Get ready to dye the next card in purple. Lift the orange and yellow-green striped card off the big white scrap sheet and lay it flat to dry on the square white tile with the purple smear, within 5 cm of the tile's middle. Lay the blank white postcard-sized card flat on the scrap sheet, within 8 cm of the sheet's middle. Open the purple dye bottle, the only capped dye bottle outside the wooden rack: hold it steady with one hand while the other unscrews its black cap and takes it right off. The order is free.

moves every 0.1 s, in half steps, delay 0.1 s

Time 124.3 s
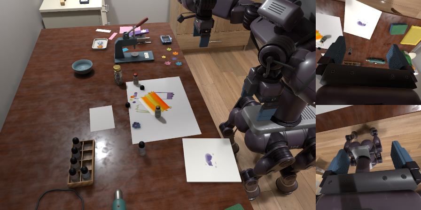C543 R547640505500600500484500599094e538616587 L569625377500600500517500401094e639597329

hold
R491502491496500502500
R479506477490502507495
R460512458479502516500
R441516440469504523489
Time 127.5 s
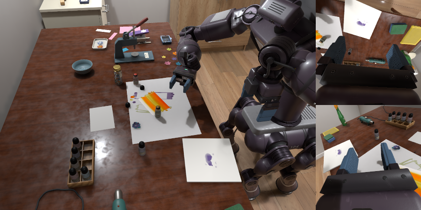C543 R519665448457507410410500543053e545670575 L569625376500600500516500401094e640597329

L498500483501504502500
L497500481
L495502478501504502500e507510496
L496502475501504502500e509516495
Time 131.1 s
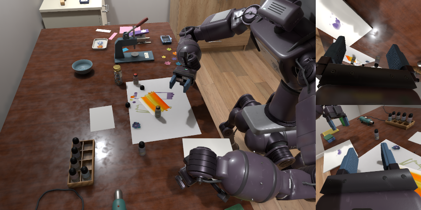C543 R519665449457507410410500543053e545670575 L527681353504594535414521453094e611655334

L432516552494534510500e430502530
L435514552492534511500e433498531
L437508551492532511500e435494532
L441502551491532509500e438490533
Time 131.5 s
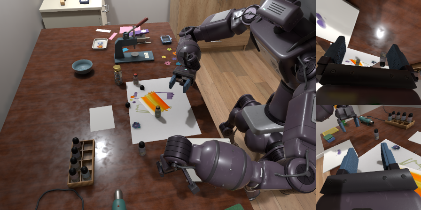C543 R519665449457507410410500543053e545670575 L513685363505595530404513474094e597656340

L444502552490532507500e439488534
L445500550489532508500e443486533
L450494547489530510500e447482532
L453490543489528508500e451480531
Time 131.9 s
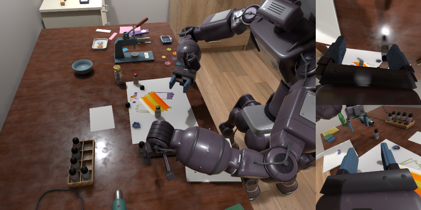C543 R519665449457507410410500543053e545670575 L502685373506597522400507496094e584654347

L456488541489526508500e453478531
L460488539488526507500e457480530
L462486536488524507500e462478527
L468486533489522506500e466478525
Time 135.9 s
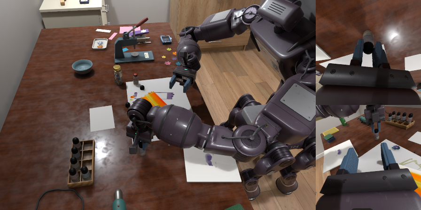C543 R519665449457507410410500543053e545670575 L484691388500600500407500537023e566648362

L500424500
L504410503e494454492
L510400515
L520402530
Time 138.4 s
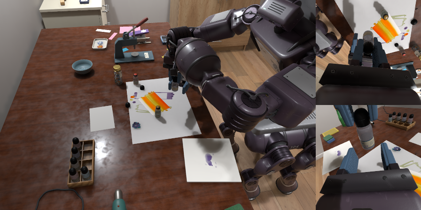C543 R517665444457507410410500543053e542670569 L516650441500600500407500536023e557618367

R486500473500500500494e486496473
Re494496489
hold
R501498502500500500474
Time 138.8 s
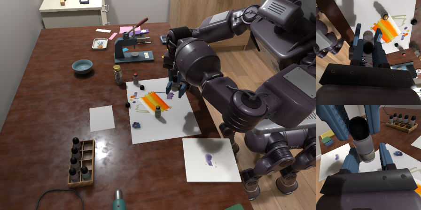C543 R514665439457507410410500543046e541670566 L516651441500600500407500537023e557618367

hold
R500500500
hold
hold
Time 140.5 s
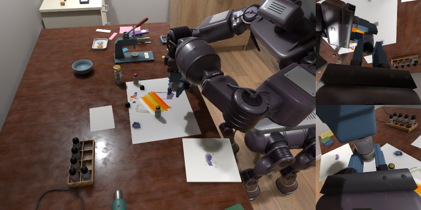C543 R514665439457507410410500543027e540669566 L516650441500600500481500402023e557616367

L497500499501388502500
L497500499501388502500
L497498499501388502500
L499498498501388502500e502490499
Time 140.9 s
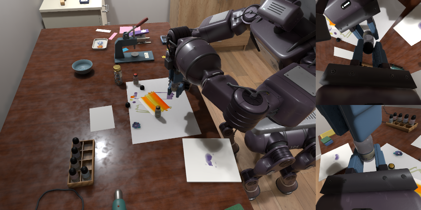C543 R514665439457508410410500543027e540669566 L516650442500600501555500416023e557616367

L499500498498388501500
L498500496498390501500
L498500496501396502500
L498500496501410502514
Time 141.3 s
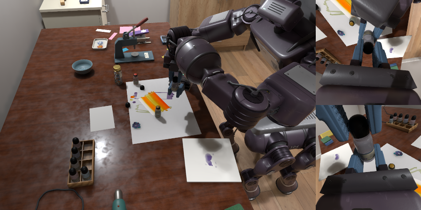C543 R514665439457508410410499543027e540669566 L516650442501600500597499477023e557614367

L499500498499444503500
hold
L499500498498496501500
hold
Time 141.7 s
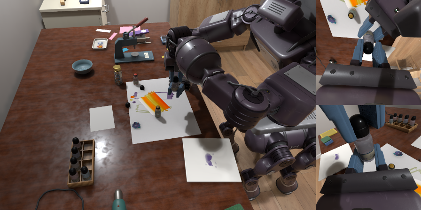C543 R514665439457507410410499543027e540669566 L516650442500600500599500511029e558614367

hold
L500500500500506500500
L500500500500526500500e502494499
L500500500500550500500
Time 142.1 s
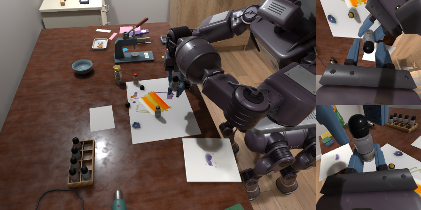C543 R514665439457507410410500543027e540670566 L516650441500600500600500505037e558614367

L500498500500578500500
L502500499500596500500
L500502500500604500500
L500500500500606500500e500502500
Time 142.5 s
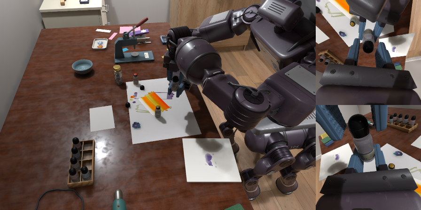C543 R514665439457507410410500543027e541670566 L516650441500600500585500447037e558615367

L500500500499608498500
L500500500499608498500
L500502500499608498500
L500500500500608500500e500500500
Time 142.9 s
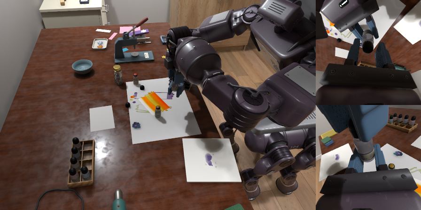C543 R514665439457507410410500543027e541670566 L516650441501600500527500404037e557616367

L500498500500608500500
L500498500500606500500
L500502500500606500500
L500502500500608500500e498502501
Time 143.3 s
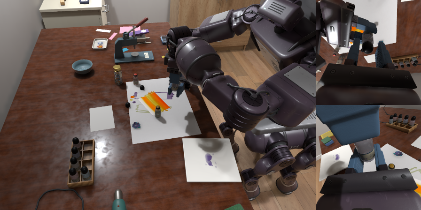C543 R514664439457507410410500543027e541670566 L516650441500600500463501407037e558616367

L500500500498608501500
L500498500498606501500
L500500500499598498500
L500500500499586498500e499500503
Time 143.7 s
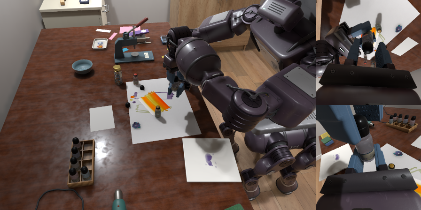C543 R514665439457507410410500543027e540670566 L516650441500600500410500456037e557617367

L500500500500554500500
hold
L500502500500504500500
L500502500500500500481
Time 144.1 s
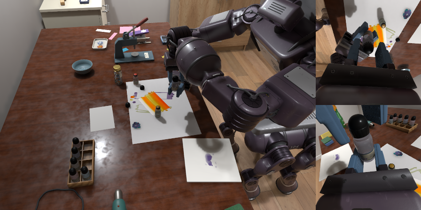C543 R514664439457507410410500543027e541670566 L516650441500600500401500486037e557617367

hold
hold
hold
hold
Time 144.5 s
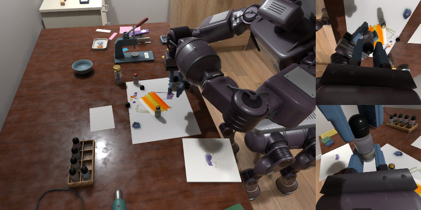C543 R514664439457507410410500543027e541670566 L516650441500600500401500486024e557617367

hold
L500500500500496500500
L500498500500476500492
L500498500500450500500
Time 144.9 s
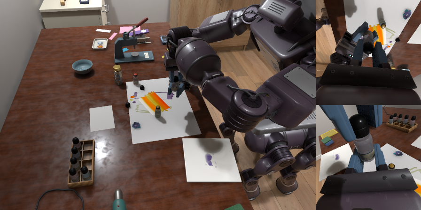C543 R514665439457507410410500543027e541670566 L516650441500600500401500484024e557617367

L500498500500422500500
L500498500500404500500
L498498501500396500500e500490500
L498498501501394502500
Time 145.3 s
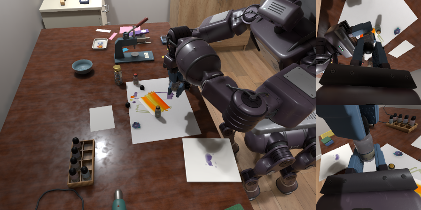C543 R514664439457507410410500543027e540669566 L516650441501600500424500435024e557618367

L498498501501392502500
L500496500501392502500
L499496498501392502500
L499496498501392502500e502490499
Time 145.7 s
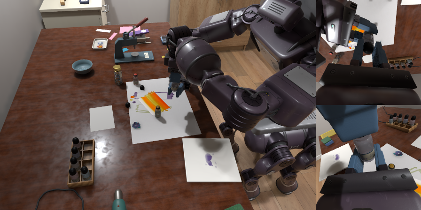C543 R514664439457507410410500543027e540669566 L516650441501600500488500401024e557616367

L499496498501392502500
L497496499501392502500
L498496501501392502500
L497496499501392502500e502488499
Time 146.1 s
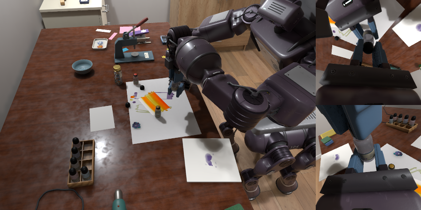C543 R514664439457507410410500543027e540669566 L516650441500600500566500425024e558615367

L499496498501392502500
L499494498501394502500
L499496498501402502500
L499496498501414502500
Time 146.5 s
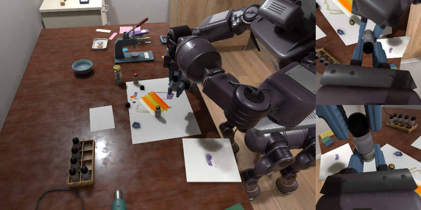C543 R514664439457507410410499543027e540669566 L516649441500600500598500479023e558614367

L502498499500446500500
hold
hold
L499502498
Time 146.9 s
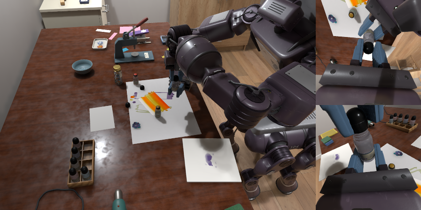C543 R514665439457507410410500543027e540669566 L516649441500600501599500510023e558614367

hold
L499490498
L501468497e501476502
L494454480498510501500
L486458451498526501500
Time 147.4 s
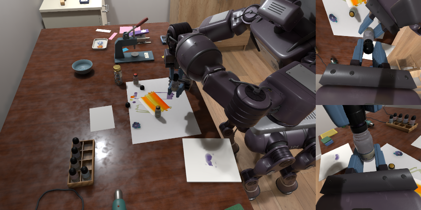C543 R514665439457507410410500543027e540669566 L515645441500600500599500510023e558612367

L474476421500544500500
R499502498 L467494400501556497500
L465504392499562498500
L465504392500564500500
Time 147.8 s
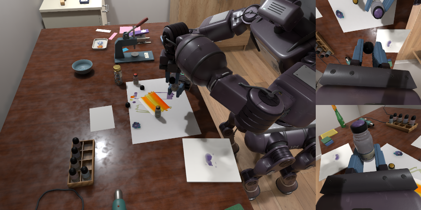C543 R514665439457507410410500543027e540670566 L510641425500600500598500479023e563610360

L465512392500564500500e538504460
L465522394500566500500e534506466
L467546407500568500500e528516472
L474572425498566501500
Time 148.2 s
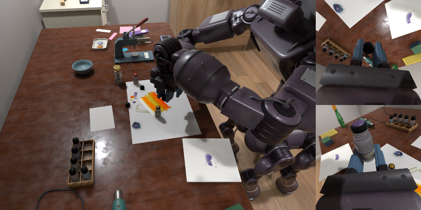C543 R514665439457507410410500543027e540670566 L503644403500600501579500439023e570611352

L484598452498560501500
L490610476500550500500
L496612493500544500500
L498616501500540500500e500544500
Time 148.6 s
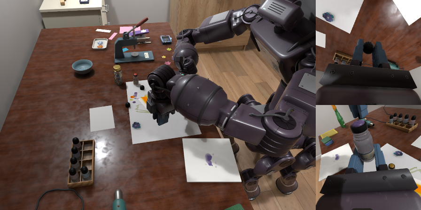C543 R514665439457507410410500543027e540670566 L501666394501600500546500411023e574622349

L498616501500538500500
L498616501501538502500
L498608501501534502500
L500594500500528500500
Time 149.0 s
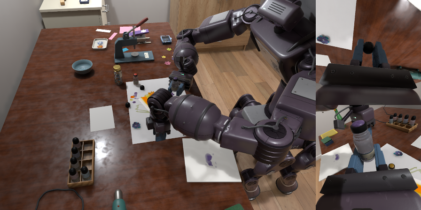C543 R514665439457507410410500543027e540670566 L501690394500600500522500402023e573631349

L498574501500518500500
L500558500
L500538500498502501517e497510504
L500518500500500500500
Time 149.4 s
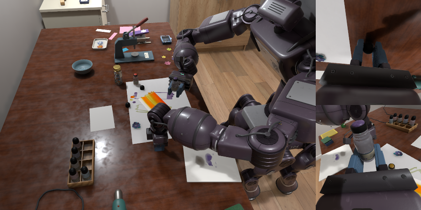C543 R514665439457507410410500543027e540670566 L501701394500600500514500401023e573637350

L498502501
hold
hold
hold
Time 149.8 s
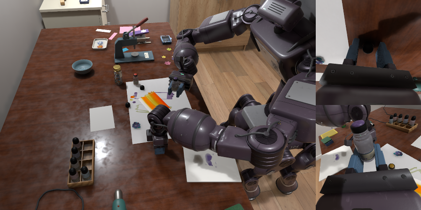C543 R514665439457507410410500543027e540670566 L501702394500600500514500401040e573637351

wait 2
L500480500500508500500
L500458500500518500503
L500428500498530501500
L503412501498538501504
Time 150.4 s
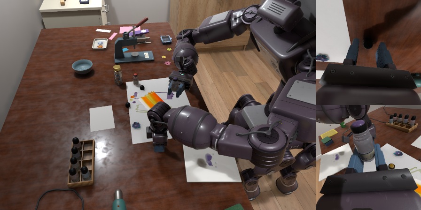C543 R514665439457507410410500543027e540670566 L501697394500600500506500400040e573635350

L502398499500544500500
L502392499500548500500e503448494
L502390499500550500500e501446497
L501388502500550500504e500448500
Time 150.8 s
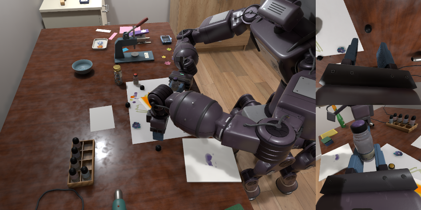C543 R514665439457507410410500543027e540670566 L501677394500600500475500403044e574627349

L503392501499550498500e498454501
L503392505499550498500e496456505
L508398523500554500500e492460511
L515404546500558500500
